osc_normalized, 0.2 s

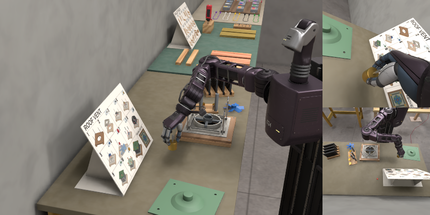R 439 -200 119, 1 0 -100, 97 26 1, 29, tips 15 18 106, 18 60 107, 5 59 107, -8 34 55, -18 33 51. Base. Camera 920 1179 951, -27 -86 -43, -96 29 2

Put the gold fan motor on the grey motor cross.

[-0.213, -0.200, 0.034, 0.000, 0.000, 0.000, 0.66, 0.000, 0.000, 0.000, 0.000, 0.000, 0.000, 0.000, 0.000, 0.000, 0.000, 0.000, 0.000, 0.000, 0.000, 0.000, 0.000, 0.000, 0.000]
